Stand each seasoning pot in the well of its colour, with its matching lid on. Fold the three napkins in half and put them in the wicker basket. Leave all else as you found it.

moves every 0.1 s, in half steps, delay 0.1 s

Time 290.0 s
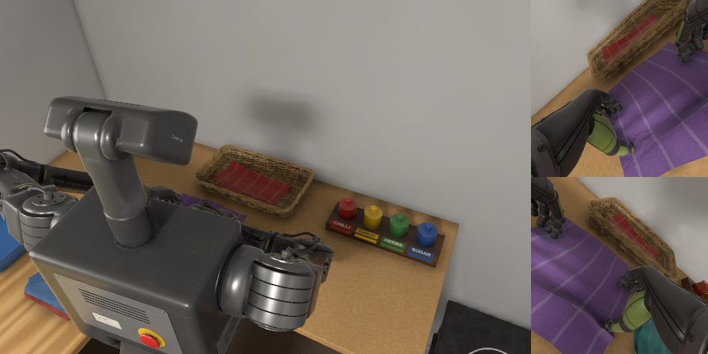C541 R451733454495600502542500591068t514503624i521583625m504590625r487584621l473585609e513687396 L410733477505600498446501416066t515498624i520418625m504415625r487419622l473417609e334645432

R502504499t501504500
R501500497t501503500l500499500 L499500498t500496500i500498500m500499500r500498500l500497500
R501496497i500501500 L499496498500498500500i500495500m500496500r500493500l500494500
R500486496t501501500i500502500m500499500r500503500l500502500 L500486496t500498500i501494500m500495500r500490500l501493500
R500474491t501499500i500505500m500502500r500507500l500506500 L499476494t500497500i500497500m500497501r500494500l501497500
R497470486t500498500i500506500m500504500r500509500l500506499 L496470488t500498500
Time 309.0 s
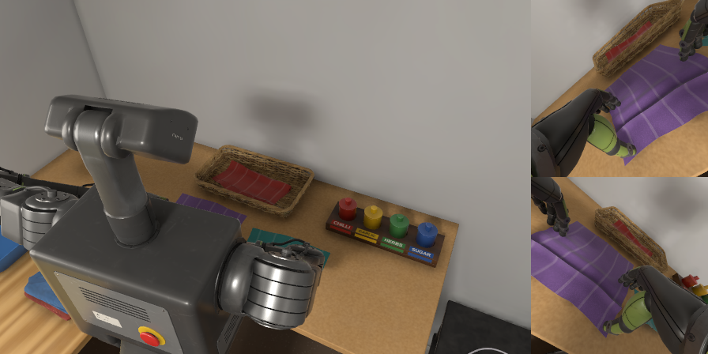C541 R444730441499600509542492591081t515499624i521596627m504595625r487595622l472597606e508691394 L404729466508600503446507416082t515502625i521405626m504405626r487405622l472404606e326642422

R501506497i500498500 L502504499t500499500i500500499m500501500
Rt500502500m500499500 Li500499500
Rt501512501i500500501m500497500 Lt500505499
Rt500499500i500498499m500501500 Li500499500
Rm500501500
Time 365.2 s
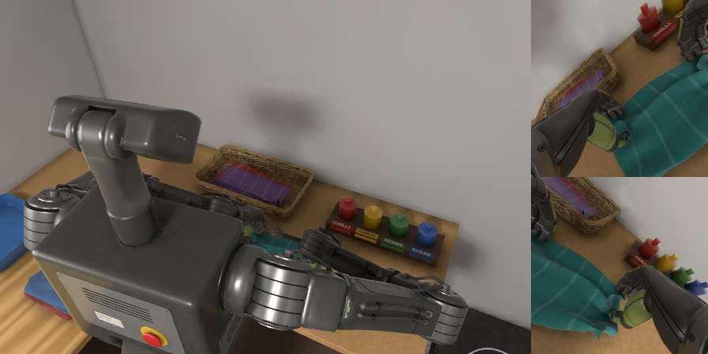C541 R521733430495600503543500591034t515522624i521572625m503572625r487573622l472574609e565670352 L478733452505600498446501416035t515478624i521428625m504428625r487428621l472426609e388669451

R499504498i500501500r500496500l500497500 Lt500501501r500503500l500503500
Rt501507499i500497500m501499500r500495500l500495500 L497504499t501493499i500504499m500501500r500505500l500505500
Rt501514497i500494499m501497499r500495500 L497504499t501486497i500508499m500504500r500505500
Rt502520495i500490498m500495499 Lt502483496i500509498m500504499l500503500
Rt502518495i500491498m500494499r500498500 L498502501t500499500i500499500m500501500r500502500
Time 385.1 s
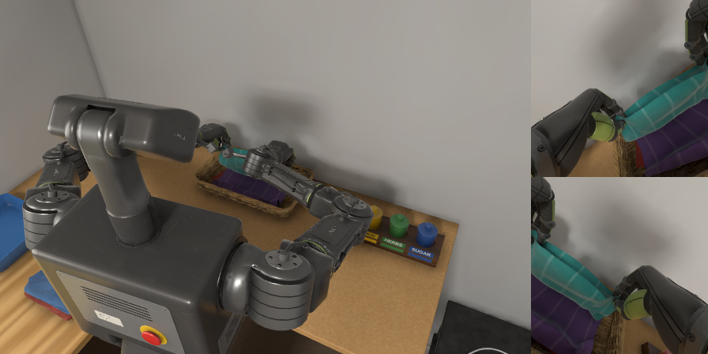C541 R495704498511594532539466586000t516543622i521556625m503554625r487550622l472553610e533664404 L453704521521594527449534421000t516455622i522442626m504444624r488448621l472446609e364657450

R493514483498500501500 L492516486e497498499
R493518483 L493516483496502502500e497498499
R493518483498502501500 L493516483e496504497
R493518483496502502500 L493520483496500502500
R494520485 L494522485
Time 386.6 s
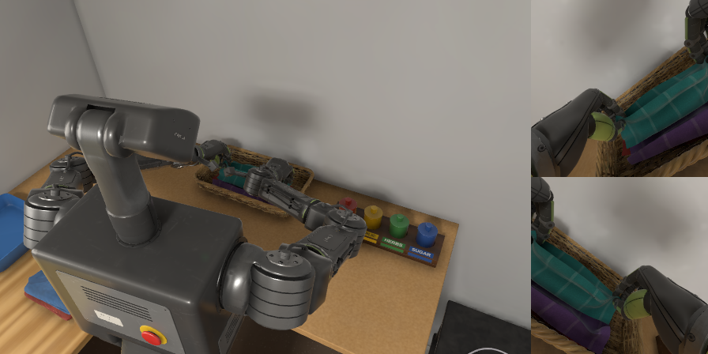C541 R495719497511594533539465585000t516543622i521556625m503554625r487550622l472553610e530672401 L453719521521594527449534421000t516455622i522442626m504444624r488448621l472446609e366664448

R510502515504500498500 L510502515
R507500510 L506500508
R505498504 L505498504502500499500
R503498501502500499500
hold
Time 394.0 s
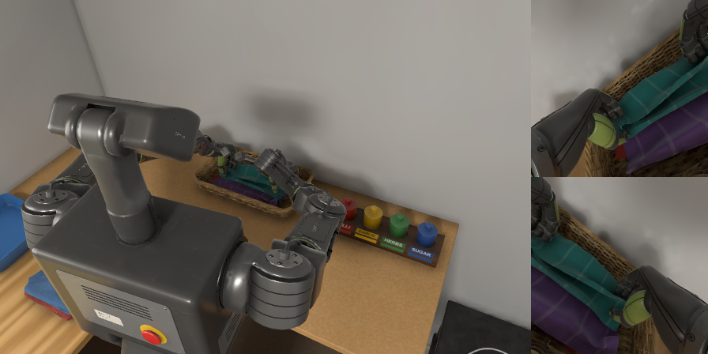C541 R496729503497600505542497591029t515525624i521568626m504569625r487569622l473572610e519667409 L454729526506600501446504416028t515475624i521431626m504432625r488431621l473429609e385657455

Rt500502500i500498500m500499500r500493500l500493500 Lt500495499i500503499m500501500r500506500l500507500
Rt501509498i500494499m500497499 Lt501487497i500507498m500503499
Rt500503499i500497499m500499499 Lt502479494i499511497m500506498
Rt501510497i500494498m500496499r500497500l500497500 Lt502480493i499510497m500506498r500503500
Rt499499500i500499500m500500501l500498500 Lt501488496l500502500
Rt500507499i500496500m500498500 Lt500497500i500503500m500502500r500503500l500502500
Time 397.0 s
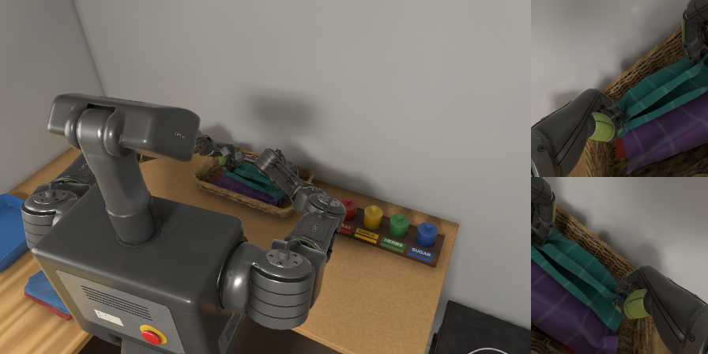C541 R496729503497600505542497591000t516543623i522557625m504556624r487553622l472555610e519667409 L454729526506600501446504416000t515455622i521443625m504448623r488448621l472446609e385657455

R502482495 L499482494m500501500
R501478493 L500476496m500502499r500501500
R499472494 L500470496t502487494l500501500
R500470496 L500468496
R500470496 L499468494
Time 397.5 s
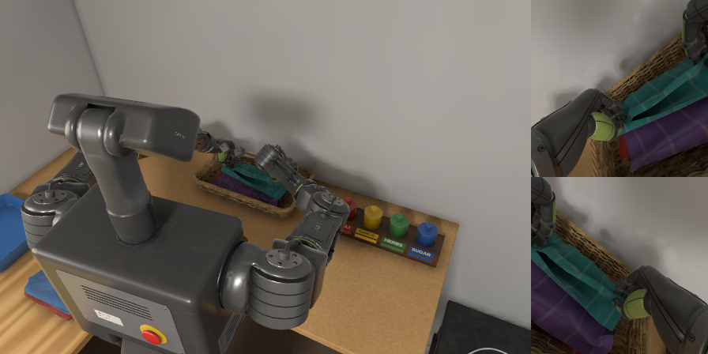C541 R496724503497600505542497591000t516543623i522557625m504556624r487552622l472554610e521666409 L454724525506600501446504416000t516453621i522444625m504448623r488450621l472447609e383654456

R499472494 L499470494
R499474494 L500474496
R500482496 L500482496
hold
R501496497
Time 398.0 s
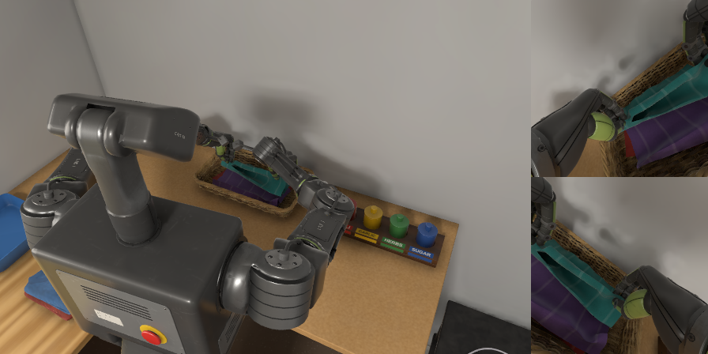C541 R495718502497600505542497591000t516543623i522557625m504556624r487552622l472554610e523664409 L454718525506600501446504416000t516453621i522444625m504448623r488450621l472448609e380651456

hold
hold
hold
hold
hold
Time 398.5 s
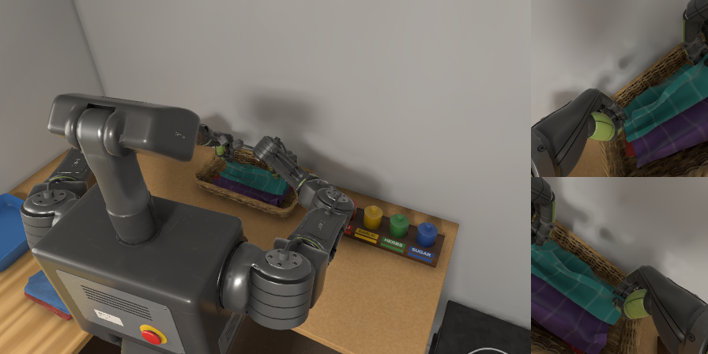C541 R495718502497600505542497591000t516543623i522557625m504556624r487552622l472554610e523663409 L454718525506600501446504416000t516453621i522444625m504448623r488450621l472448609e380651456

hold
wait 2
R502492499 L502490499
R503484501 L503484501
R504474503502500499500 L505472502
R506464503 L506462503502500499500
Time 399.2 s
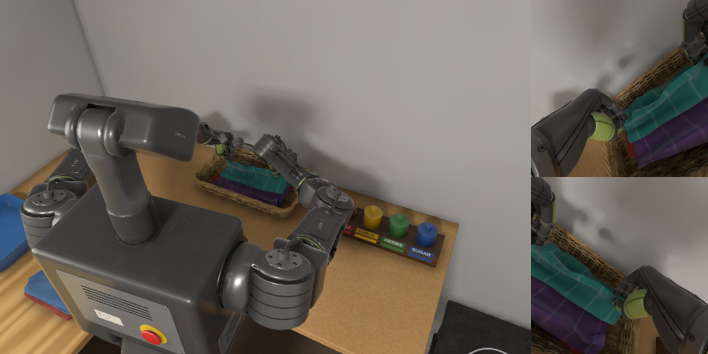C541 R495716503497600505542497591000t516543623i522557625m504556624r487552622l472554610e523663409 L454716525506600500446504416000t516453621i522444625m504448623r488450621l472448609e380651456

R508454507502500499500 L508452507
R508448507504500498500e504472512 L506448508502500499500
R506446508e503470510 L506446508e508474507
R508446507503500501500e504474507 L506446506502500499500
R506444506503500501500 L507444505504500498500
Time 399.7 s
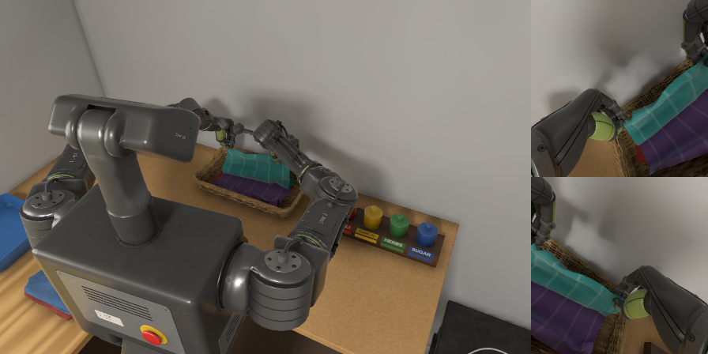C541 R497705505498600507542494591000t516543623i522557625m504556624r487552622l472554610e525657411 L456705528507600502446505416000t516453621i522444625m504448623r488450621l472448609e381646457

R505446504504500498500 L506446503
R503444501 L503444501502500499500
R501446497502500499500 L502444499
R503444496 L501446497503500501500
R502446495502500499500 L500444496504500500500
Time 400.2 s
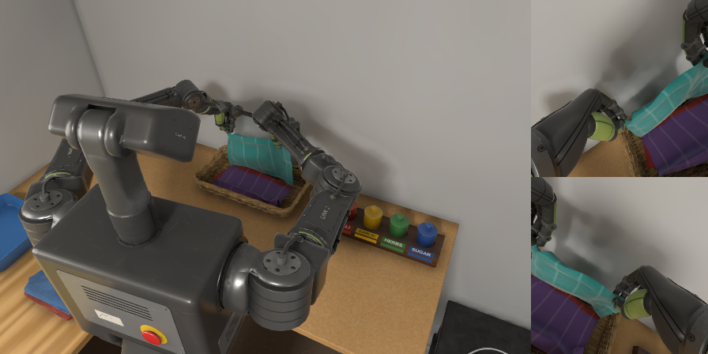C541 R498689507499600510541492591000t516543623i522557625m504556624r487552622l472554610e526651412 L457689530508600504446508416000t516453621i522444625m504448623r488450621l472448609e380639458

R501444493504500498500 L498444492
R496446488 L496444488502500499500e490472498
R492448481e505470504 L495448482
R490452476498500501500 L491450475498500501500
R487456471496500502500 L486456469496500502500
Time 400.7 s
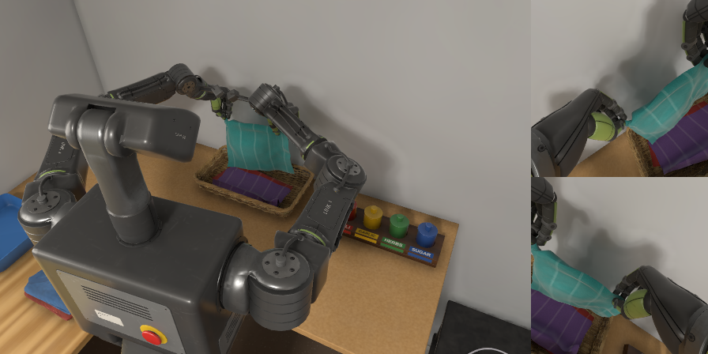C541 R497676505500599511541490591000t516543623i522557625m504556624r487552622l472554610e528644413 L456676528509599506446510416000t516453621i522444625m504448623r488450621l472448609e377632458

R483462464495500503500 L483462464495500503500
R482466462495500503500 L482464462495500503500
R481468460495500503500 L483466459495500503500
R482472457495500503500 L480472458495500503500
R478478455495500503500 L478478455495500503500
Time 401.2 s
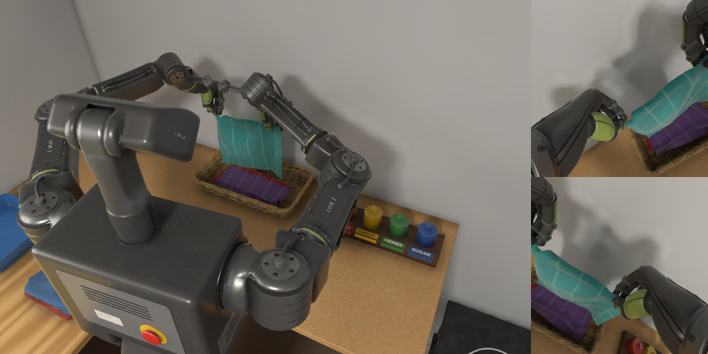C541 R491666495498600507541495591000t516543623i522557625m504556624r487552622l472554610e530640412 L450666518506600501446505416000t516453621i522444625m504448623r488450621l472448609e370628456

R477484453495500503500 L477482453495500503500
R476490451495500503500 L477488453495500503500
R477496453493500504500e505498497 L477494453495500503500
R477498453493500504500e506486499 L476496451493500504500
R477498453495500503500e512480496 L478498450493500504500e473496487
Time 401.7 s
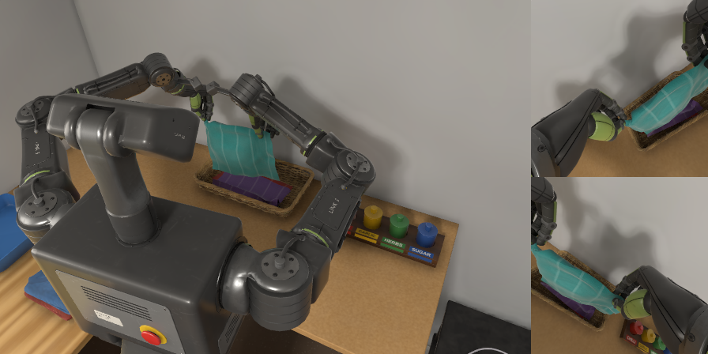C541 R485663483495600501542501591000t516543623i522557625m504556624r487552622l472554610e532640412 L443663506504600497446499416000t516453621i522444625m504448623r488450621l472448609e361626452

R476500451495500503500e511478494 L476500451495500503500e472494485
R476498451495500503500e509476495 L477498453495500503500e475494486
R476506451495500503500e509478495 L476504451493500504500e477500487
R477506453495500503500e507478496 L477504453495500503500e474502485
R477508453493500504500e504490498 L477508453495500503500e474506485
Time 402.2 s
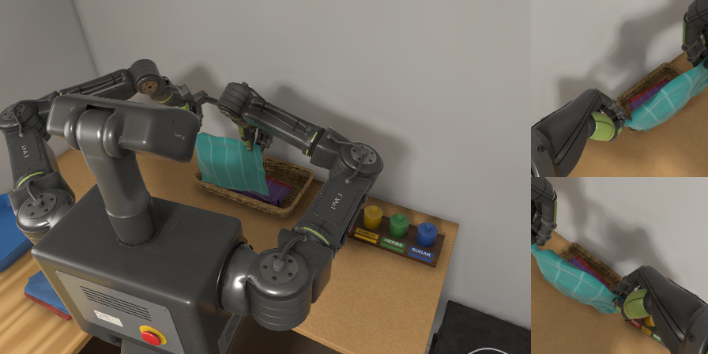C541 R478664470493600497542505591000t516543623i522557625m504556624r487552622l472554610e535634410 L436664493501600491446493416000t516453621i522444625m504448623r488450621l472448609e353625448

R477512453493500504500 L477512453495500503500e473504483
R478514455495500503500 L478514455495500503500
R478516455495500503500e500502500 L478516455495500503500
R478518455495500503500e502488499 L480516454493502504500
R478518455495500503500e502492499 L478518455493500504500
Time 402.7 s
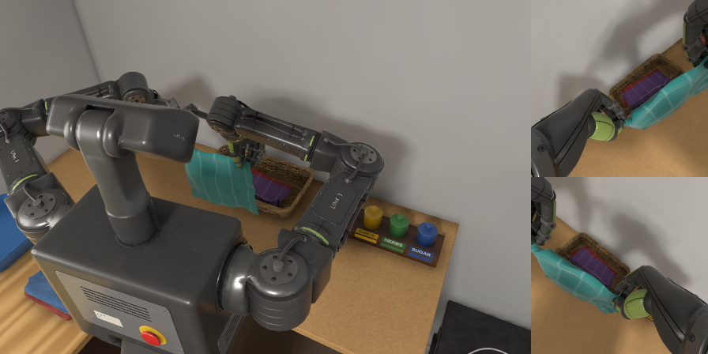C541 R471668458490599492542511590000t516543623i522557625m504556624r487552622l472554610e535633410 L430668481499599487446488416000t516453621i522444625m504448623r488450621l472448609e345626443

R479518457495500503500e500488500 L479518457495500503500
R481516460495500503500e500486500 L481516460496500505500
R484512466495500503500e496492502 L484510466
R489508474e495498503 L489508474496500502500
R493506483498500501500 L494506485
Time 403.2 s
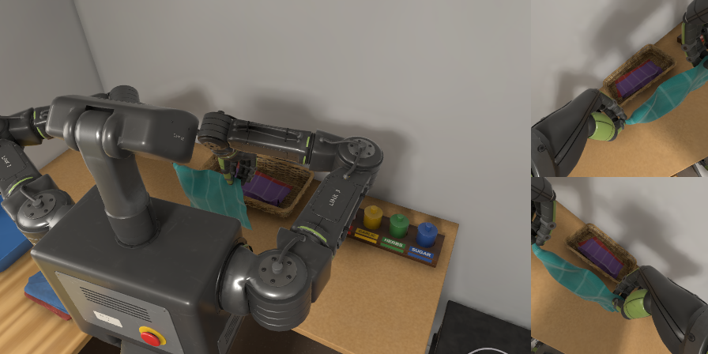C541 R466673448488598488541516590000t516543623i522557625m504556624r487552622l472554610e535630410 L424672471496598483447483417000t516453621i522444625m504448623r488450621l472448609e339628439

L500502491
hold
hold
hold
hold
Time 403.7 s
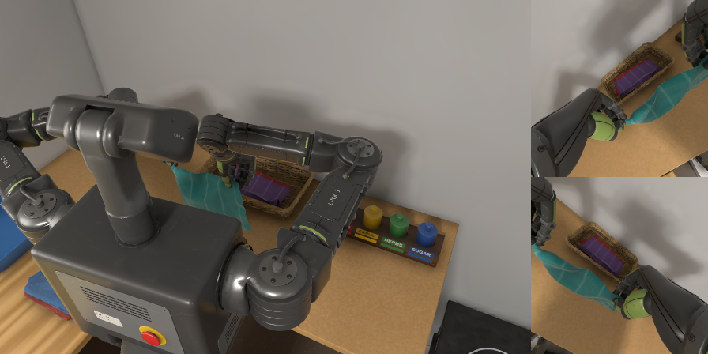C541 R465673447487598487541517589000t516543623i522557625m504556624r487552622l472554610e534630410 L424673469496598482447482417000t516453621i522444625m504448623r488450621l472448609e338628438

hold
R501498497
hold
hold
hold
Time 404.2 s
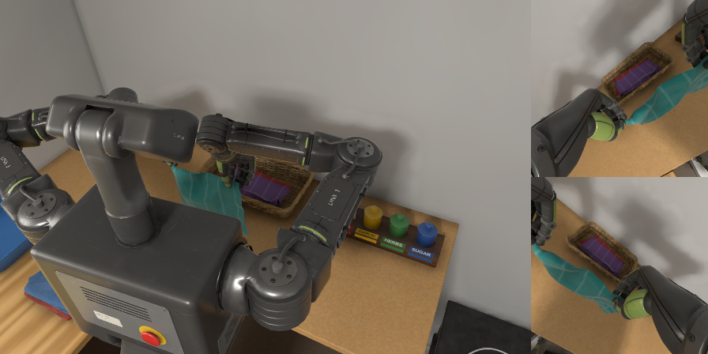C541 R465673447487598487541517589000t516543623i522557625m504556624r487552622l472554610e534630410 L424673470496598482447482417000t516453621i522444625m504448623r488450621l472448609e338628438

hold
hold
hold
hold
hold
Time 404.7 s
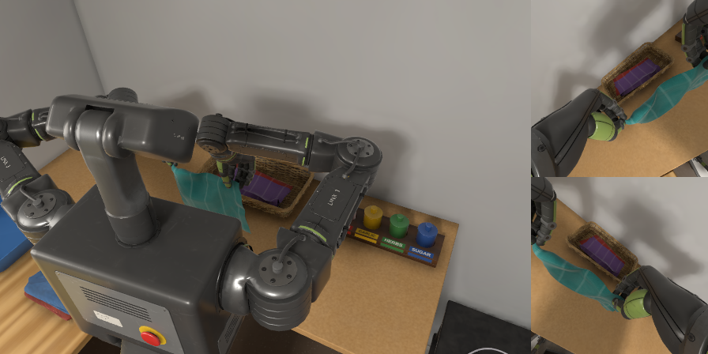C541 R465673447487598487541517589000t516543623i522557625m504556624r487552622l472554610e534630410 L424673470496598482447482417000t516453621i522444625m504448623r488450621l472448609e338628438

hold
hold
hold
hold
hold
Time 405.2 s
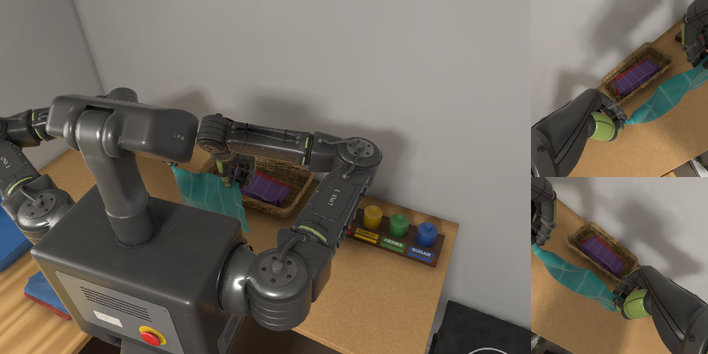C541 R465673447487598487541517589000t516543623i522557625m504556624r487552622l472554610e534630410 L424673469496598482447482417000t516453621i522444625m504448623r488450621l472448609e338628438

hold
R499498494499500503500 L499498494
R496500488 L495496491498500501500
R494504480496500502500e502488499 L492496484496500502500
R491506475496500502500e497476499 L486494478496500502500
R490504469495500503500 L482494471495500503500
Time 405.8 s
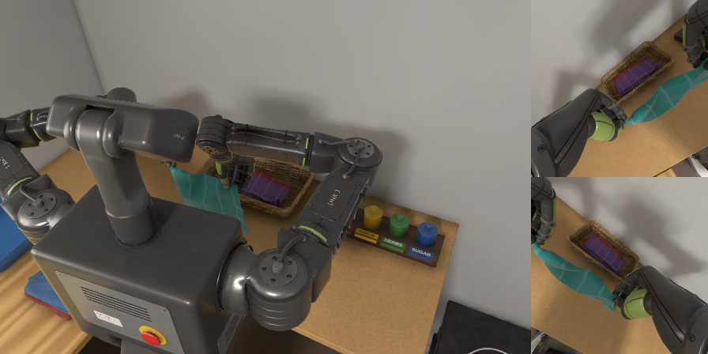C541 R464674445486598486541519589000t516543623i522557625m504556624r487552622l472554610e535629410 L423673468495598480447481417000t516453621i522444625m504448623r488450621l472448609e338628437

R487506464493500504500 L480494467495500503500
R486508465493500504500e495492503 L481492469495500503500
R487510466493500504500e500478500 L481494469494500506500
R488508465493500504500e500484500 L481496469494500506500
R488508465493500504500 L480496467493500504500
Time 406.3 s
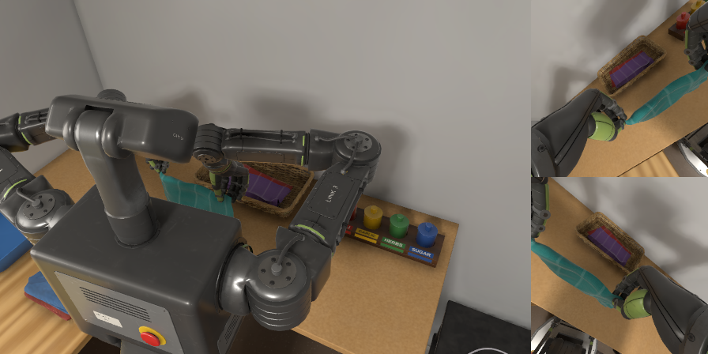C541 R460676437483597481541524588000t516543623i522557625m504556624r487552622l472554610e534626410 L417672461493597476448476418000t516452621i522444625m504448623r488450621l472448609e334628433

R486510465493498504500 L480496467493500504500
R487514466493500504500 L481504469493502504500
R489520470495500503500 L486514474495502503500i498513495
R490526473496500502500 L488522477495500503500
R492530481496500502500 L492528481
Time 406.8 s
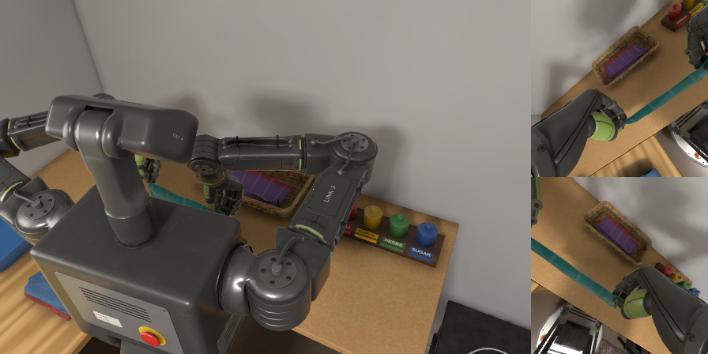C541 R457679428480595475539531586000t516543623i522557625m504556624r487552622l472554610e532628411 L412673453489595470448469420000t516452621i522444625m504448623r488450621l472448609e330629428

R496530488497500504500 L495530487498500501500
R503530501503500501500 L503528501502500499500
R511526512505500497500 L509526513505500497500
R515524519507500496500 L513524520508500498500
R514524522507500496500 L514522522508500498500
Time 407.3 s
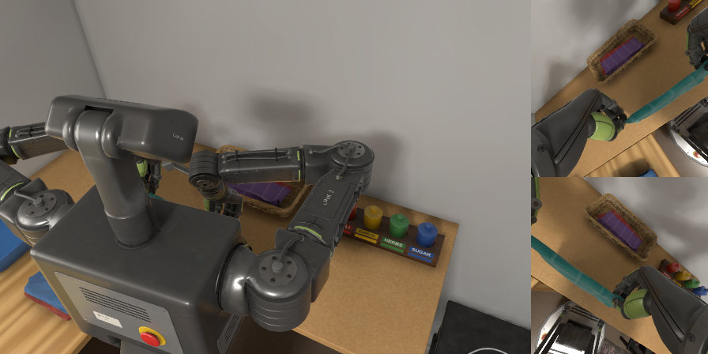C541 R456688427480595475539532586000t516543623i522557625m504556624r487552622l472554610e532633411 L411681452489595470448469421000t515452621i522444625m504448623r488450621l472448609e329631427

R514522522507500496500 L514522522507500496500
R516522521507500496500 L514524522507500496500
R516524521507500496500e503520496 L513524520507500496500
R513524520507500496500e501524497 L513524520509500495500
R513524520509500495500e504516498 L514524522509500495500
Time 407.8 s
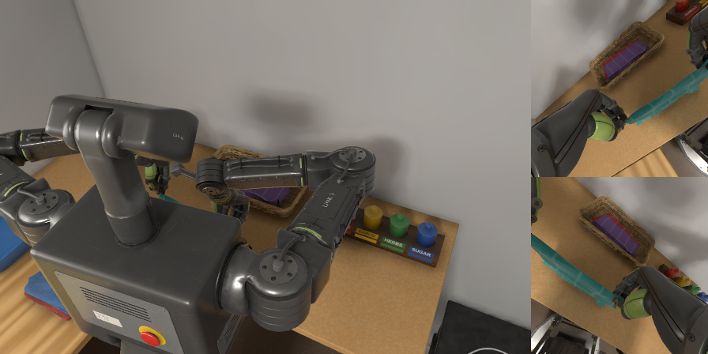C541 R460696434483597480540525588000t516543623i522557625m504556624r487552622l472554610e534637411 L415689458492597475447475419000t515452621i522444625m504448623r488450621l472448609e331633430

R515524519509500495500 L513524520507498496500
R514522522508500498500 L513522520507498496500
R514524522507500496500 L515522519507500496500
R513526520507500496500 L513524520508500498500
R512524518507500496500 L513524520510500497500
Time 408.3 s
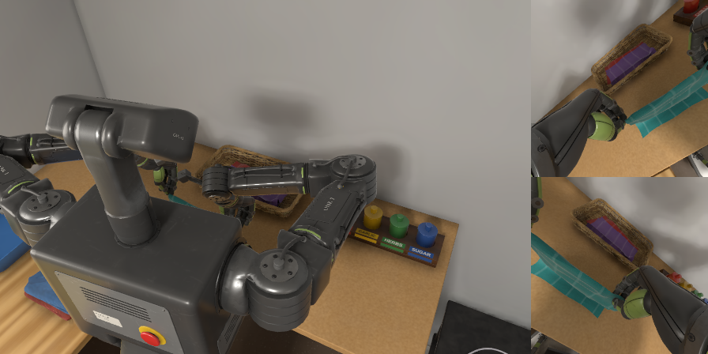C541 R463703441487598487541517590000t516543623i522557625m504556624r487552622l472554610e534641410 L418696465496598482447483417000t515453621i522444625m504448623r488450621l472448609e333636432

R514520518507500496500 L512522518507500496500
R512518514507500496500 L510518515505500497500
R507512510 L507512510505500497500
R505506504 L505506504
R503502501
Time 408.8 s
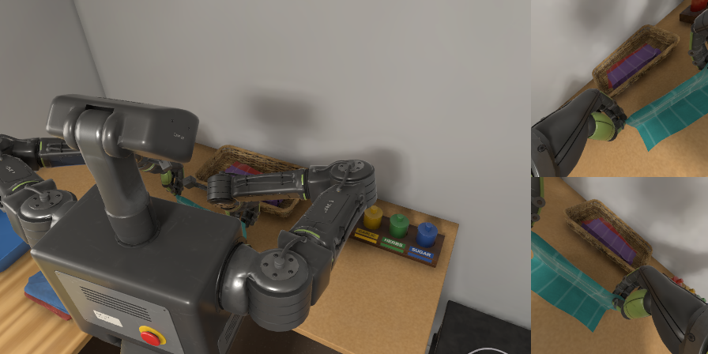C541 R466709446490599492541511590000t516543623i522557625m504556624r487552622l472554610e534644409 L421702470499599488446489417000t515453621i522444625m504448623r488450621l472448609e335638435

R502500499503500501500 L502498499
R501498497
hold
hold
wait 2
R502498499502500499500 L502498499504500498500
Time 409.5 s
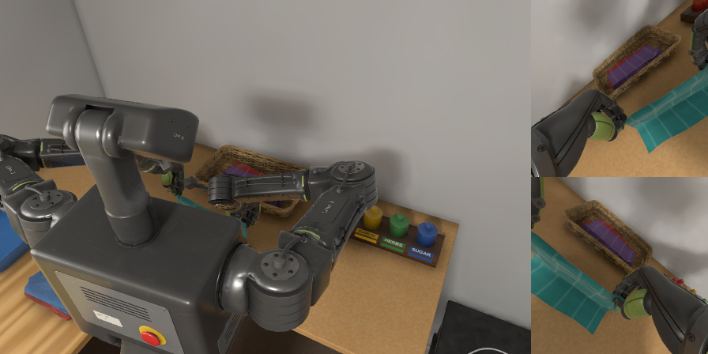C541 R466709446489599493541510590000t516543623i522557625m504556624r487552622l472554610e535644409 L421702471499599488446489416000t515453621i522444625m504448623r488450621l472448609e335638435

R502500499504500498500 L503500501505500497500
R503504501508500494500 L504504503509500495500
R505506504511500492500 L506508506512500493500
R506508506516500492500e488502507 L506512508514500492500
R506510506518500491500e488502507 L507514510518500491500e498506496
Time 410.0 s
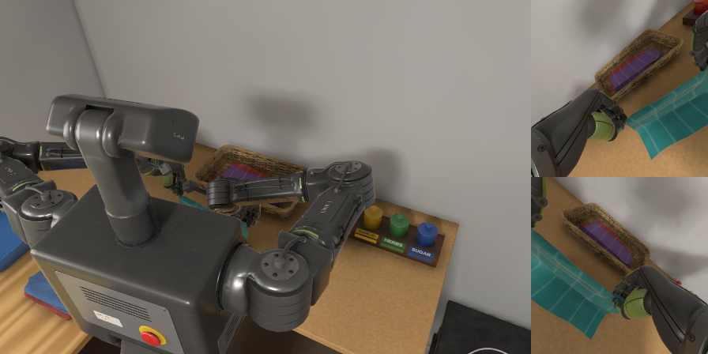C541 R467710447493600499542504591000t516543623i522557625m504556624r487552622l472554610e533645410 L422704472503600494446497416000t515453621i522444625m504448623r488450621l472448609e334639434

R506508508518500491500e488502507 L507514510520498491500
R506510508518500491500 L507512510520498491500
R506510508519500490500 L509514509518500491500
R506510506519500490500 L510514510518500491500
R506510506518500491500 L508514511518500491500
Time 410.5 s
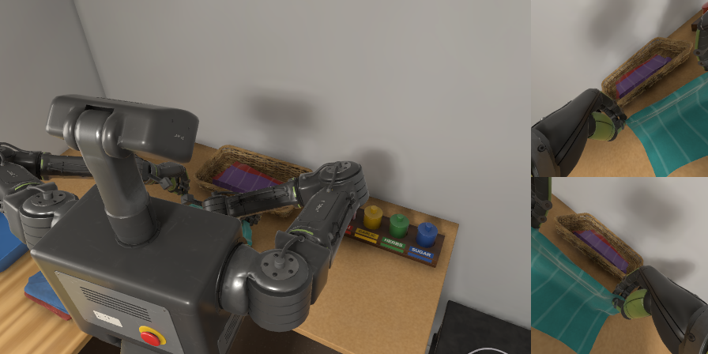C541 R469714451503599515541485590000t516543623i522557625m504556624r487552622l472554610e530646412 L425708476512599511447515417000t515453621i522444625m504448623r488450621l472448609e334642433

R506510506518500491500 L507514510519500490500t502487494
R506510506519500490500 L507514510519500490500
R506510506519500490500 L507512510518500491500
R506510506518500491500 L507512510518500491500
R504512507518500491500 L507514510519500490500
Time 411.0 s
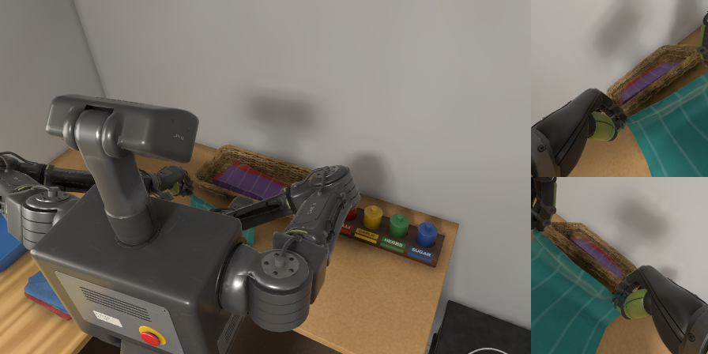C541 R470717454512594532539466586000t516543623i522557625m504556624r487552622l472554610e525650413 L427712480521594527449534421000t515453621i522444625m504448623r488450621l472448609e334648431

R504512507518500491500e488534495 L507514510519500490500
R506510506518500491500e496544488 L507512510520500491500
R507508505516500492500e496538488 L509512509519500492500
R505508504514500492500e494530492 L508510507514500492500
R504504503511500494500e494522494 L505506504511500494500
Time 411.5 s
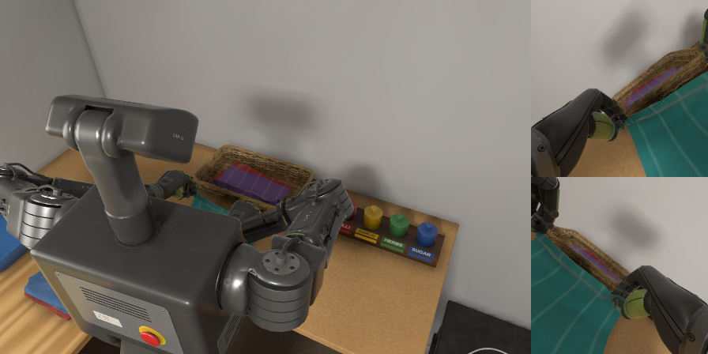C541 R472720457520586546535450579000t516543623i522557625m504556624r487552622l472554610e523659411 L429716484529586542453551428000t515453621i522444625m504448623r488450621l472448609e335655430

R502502499507500496500 L503504501
L502498499504500498500
hold
hold
hold
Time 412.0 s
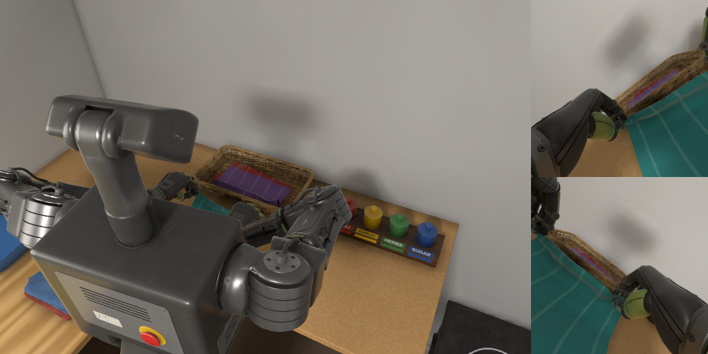C541 R472721457523583551533444576000t516543623i522557625m504556624r487552622l472554610e522662410 L430717485532583547455556431000t515453621i522444625m504448623r488450621l472448609e336658430

hold
hold
hold
R502498499e505512493 L503498501
R504500503503500501500e508518489 L504498503
R506500506504500500500e506516490 L506500508502500499500
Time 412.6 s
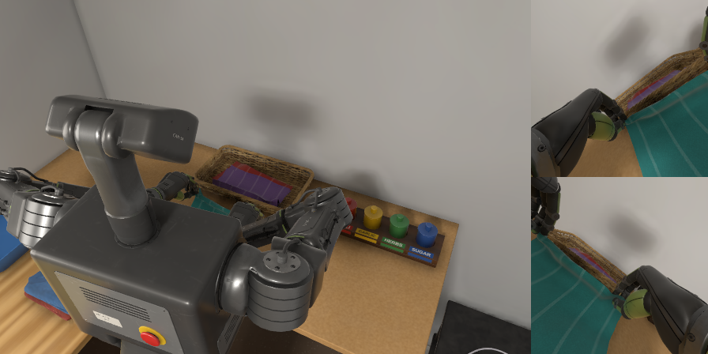C541 R472721458523583551534444576000t516543623i522557625m504556624r487552622l472554610e522662410 L430717485531583547455556431000t515453621i522444625m504448623r488450621l472448609e336658430

R507498510e507512492 L508500511504500498500
R508498511504500498500e507510492 L512502514505500497500
R509500513505500497500e505512493 L513502516505500497500
R510500515508498498500e504514491 L511504517506500499500
R508504511506498499500e504514491 L510506515506500499500
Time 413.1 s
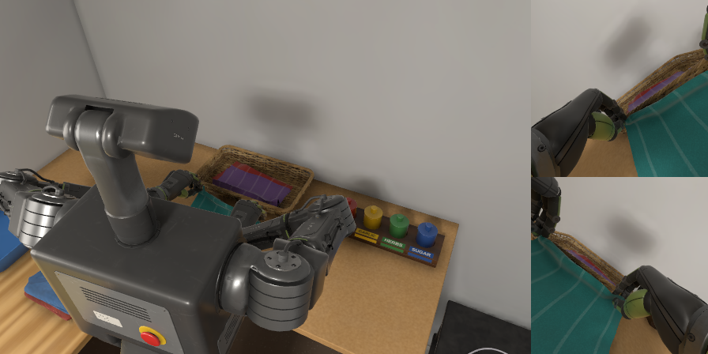C541 R474721462524580554532441574000t516543623i522557625m504556624r487552622l472554610e524666407 L433718490533580550456560433000t515453621i522444625m504448623r488450621l472448609e339660432

R505510504504500498500e500516491 L506512508
R501516497e496524488 L503518501
R498518492e497526486 L500520496
R498518492e497524486 L499522494
R498516492e497524486 L500520496
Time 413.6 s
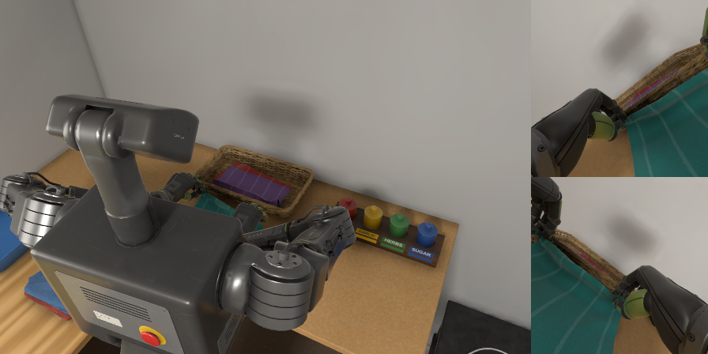C541 R475725462525579556531439573000t516543623i522557625m504556624r487552622l472554610e524671404 L433723491533579551456561434000t515453621i522444625m504448623r488450621l472448609e341664432

R499514494e498522488 L500516496
R500510496e499518489 L500510496
R500506496e499514489 L501506497
Re499508494 L501500497
hold
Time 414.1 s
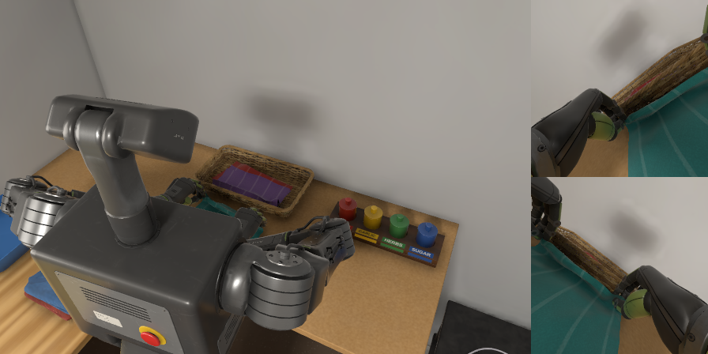C541 R474728461525579556531439572000t516543623i522557625m504556624r487552622l472554610e524677401 L433727491533579551456561434000t515453621i522444625m504448623r488450621l472448609e342666432

hold
hold
R502498499498500501500 L502498499498500501500
R503498501496500502500 L503500501496500502500
R505500504491500505500 L504500503491500505500
R506502508488500507500 L504502503488500507500
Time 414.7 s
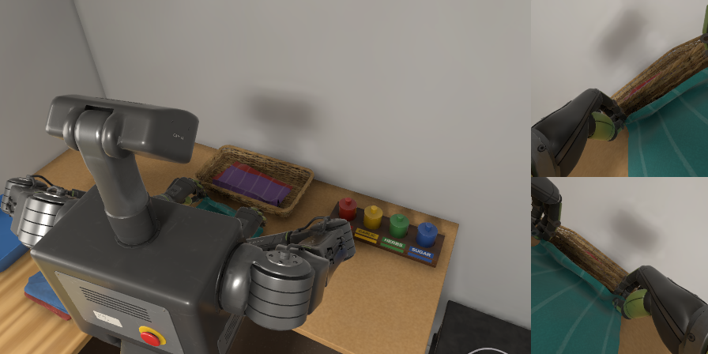C541 R474729462524580554532441574000t516543623i522557625m504556624r487552622l472554610e524677401 L433728491533581549455559433000t515453621i522444625m504448623r488450621l472448609e342666432

R507502510487500509500 L504502503484500508500
R508502511485500510500 L505504504482500509500
R509502513482500509500 L506502506482500509500
R509502513482500509500 L505504504482500509500
R507502510484500508500i498488496 L505504504484500508500
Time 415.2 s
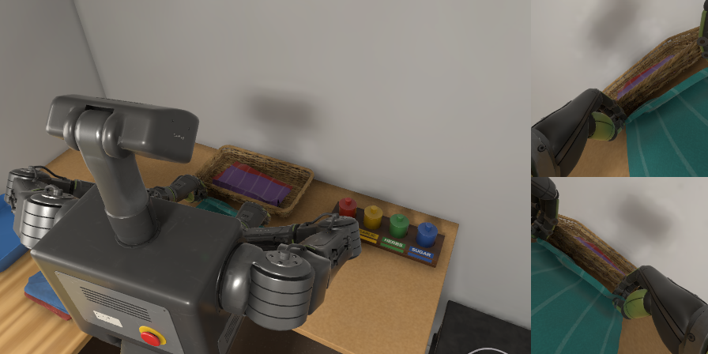C541 R476730465517589542537455582000t516543623i522557625m504556624r487552622l472554610e528675400 L434729493526590536451544425000t515453621i522444625m504448623r488450621l472448609e344662436

R506502508486500508500 L504504503486500508500
R506500506489500506500 L504502503491500505500
R505498502495500503500t502517492i499487495e503490505 L503498501495500503500
R504498498498500501500
hold
